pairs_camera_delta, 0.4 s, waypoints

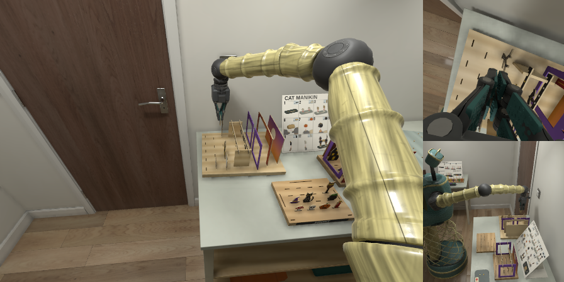R 43 -132 961, 0 79 62, 99 -7 8, 2. Base. Camera 670, 0 -79 -61

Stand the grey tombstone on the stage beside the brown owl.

position x=+99 y=+22 z=-107 rotation rx=-0.3 ry=-18.9 rz=-14.4 grip=-2 | base forward=+0 left=+0 turn_left=+0.0
